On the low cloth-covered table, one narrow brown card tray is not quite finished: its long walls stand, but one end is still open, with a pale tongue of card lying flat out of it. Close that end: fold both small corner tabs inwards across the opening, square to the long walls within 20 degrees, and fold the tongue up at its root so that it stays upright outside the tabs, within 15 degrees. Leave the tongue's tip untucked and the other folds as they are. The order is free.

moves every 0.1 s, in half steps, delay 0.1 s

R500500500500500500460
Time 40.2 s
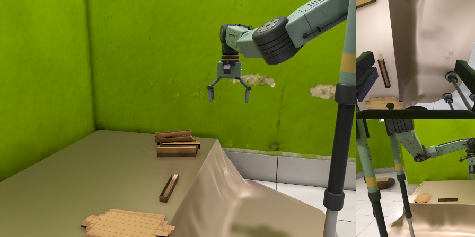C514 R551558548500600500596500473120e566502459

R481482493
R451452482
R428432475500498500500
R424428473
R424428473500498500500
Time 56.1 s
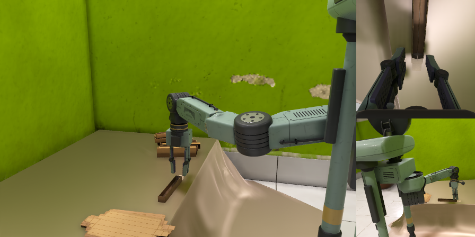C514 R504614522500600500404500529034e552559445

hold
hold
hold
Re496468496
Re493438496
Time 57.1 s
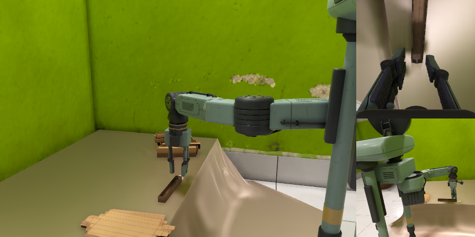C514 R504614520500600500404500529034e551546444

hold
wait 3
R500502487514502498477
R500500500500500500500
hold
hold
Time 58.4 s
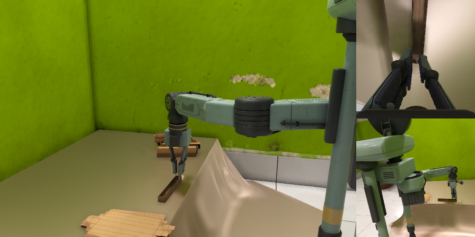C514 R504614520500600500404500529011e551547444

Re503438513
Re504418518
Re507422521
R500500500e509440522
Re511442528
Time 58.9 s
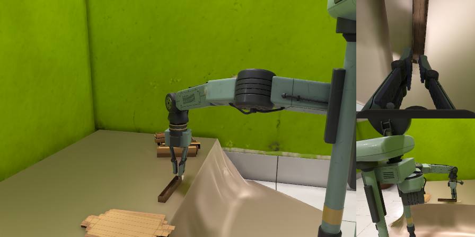C514 R504614520500600500404500529011e552532447

Re513446529
R499500493510502498500e509462500
R501502480522504496500
R502506470531504495500
R502504479527502495500
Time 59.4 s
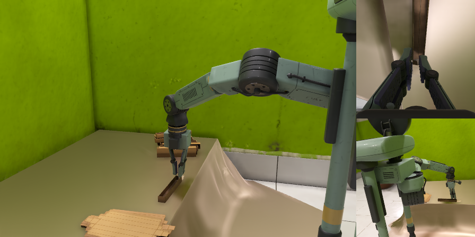C514 R504614518502599510405499530011e554521447

hold
hold
R501500498
R500508496500502500500e502496501
R501516494502502501500e500498500
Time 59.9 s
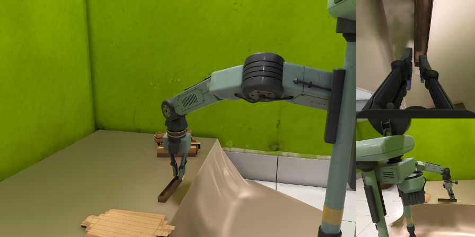C514 R504615516504598519405498531011e554523438

R502518496e500500500
R502516501
R501516503
R499516502
R499510502
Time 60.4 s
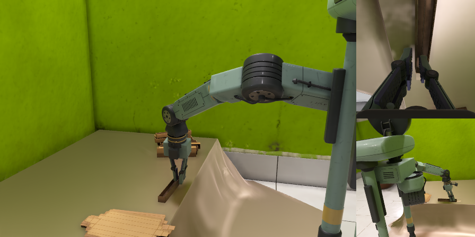C514 R504619515504598519405497532011e554523438

hold
hold
R500500500500502500489
hold
R500500500500500500500
hold
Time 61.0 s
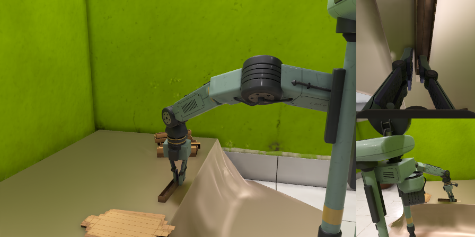C514 R504620515504598519405497532006e554525439

hold
hold
R503496504485500504500e501490525
R504494506470500510500e498490548
R504492511464500513500e499492560
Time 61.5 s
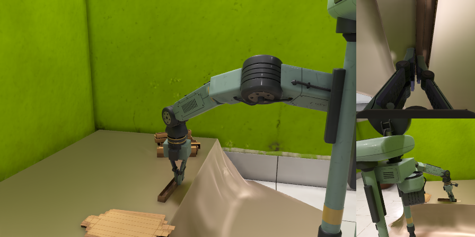C514 R504620515504598518405497532001e554524440

R501492507464500513500e499500560
R503492508462500513500e501504565
R503494508463500511500e501514565
R503496508463500511500
R503498508462500513500e509514572
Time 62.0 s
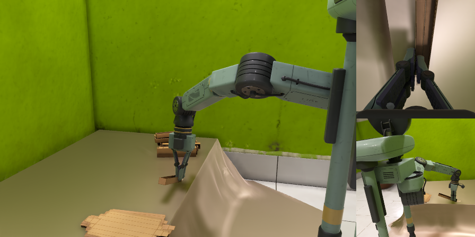C514 R505618518492598483406498533001e554524456

R502498505464500513500e507524566
R502500505464500513500
R503502504465500512500e512532571
R503502504463500511500e515542563
R502504501462500513500
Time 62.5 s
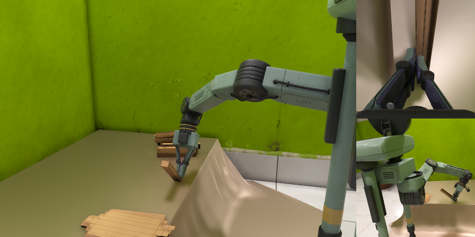C514 R506617519481586453406497534001e557530475

R502504501462500513500
R502506501463500511500
R500508500463500511500
R501508498465502512500e535552569
R501508498468502511500e537550561
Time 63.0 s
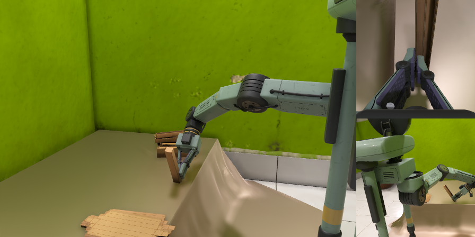C514 R506617520473563427406499534001e563542492

R499506502492500503500e514516521
R496504507519500494500
R496502509536502487500
R496502509538502486500
R496504507540500487500
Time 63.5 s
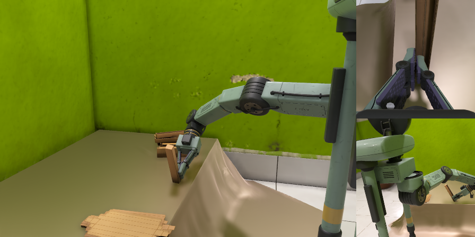C514 R505617521472562427406498534001e565543494

R496504507540500487500
R497506505538500486500e477462435
R498506504538500486500
R497506501538500486500
R496508500540500487500
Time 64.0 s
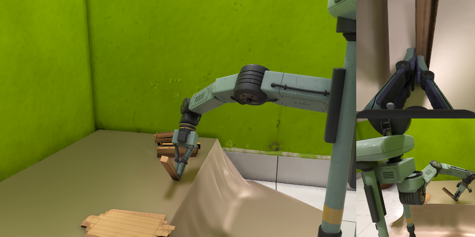C514 R504617522480585452406498534001e558532478

R497508501538500487500
R498508499538500487500
R497508496538500487500
R496508496538500487500e490508426
R497508496532500489500e495506437
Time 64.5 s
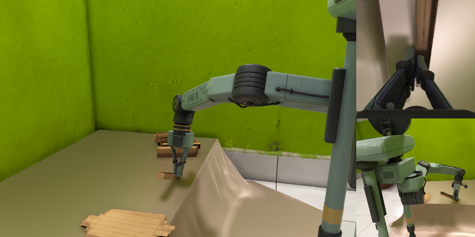C514 R503618522491598483406497533001e553531458

R497506496527500491500
R497506496521500493500
R497506496519500494500
R497506496517500493500
R500504496516500495500
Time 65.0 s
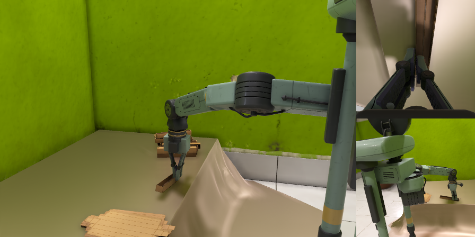C514 R502619521498600505405497532001e552534445

R500504496516500495500
R499504497513500496500
R496504498508500497500
R498500499
hold
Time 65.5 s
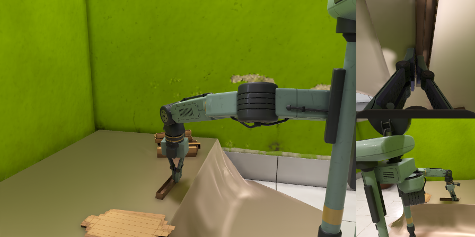C514 R502620520503598518405497532001e552538438

hold
R500504500490500502511
R501504503479500503500
R501504503473500505500
R499504502475500505500
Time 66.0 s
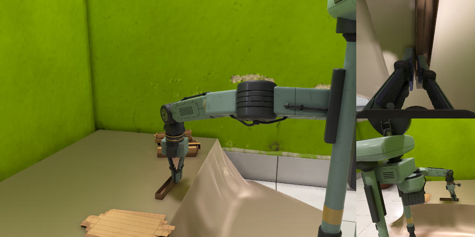C514 R502621520503599512405499532008e552537442

R500510500485500504500
R500514500495500502500
hold
R502504501
hold
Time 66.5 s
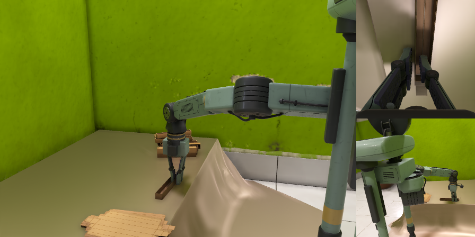C514 R502623521500600500405500532012e552536449

hold
R500490500e501488503
R500478500
R500470500
R500472500
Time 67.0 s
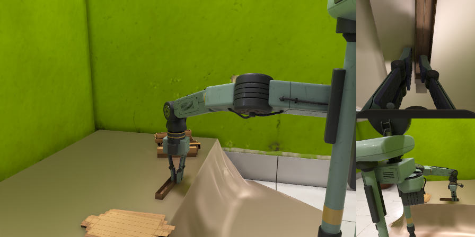C514 R502621521500600500405500532012e552534449

R500482500
hold
R500498500
hold
R500500500500500500488
R496500503500502500500
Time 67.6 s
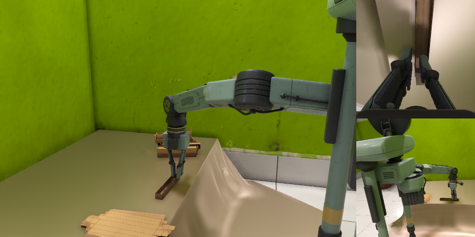C514 R502617520500600500405500532012e552533448

R491498504
R489500504500502500500
R489502504
R492506503
R496508503
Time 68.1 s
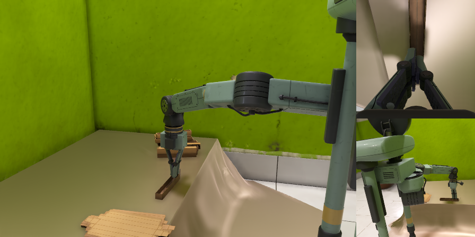C514 R500617521500600500406500534000e552534450

R500510500
R500510500
hold
R500502500
hold
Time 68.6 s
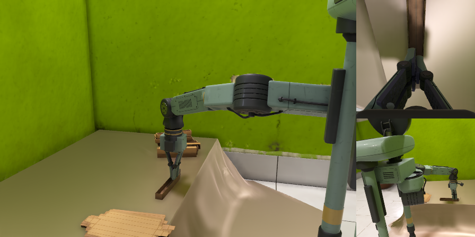C514 R500619521500600500406500534000e552535451

hold
hold
R500506500
R500510500
hold
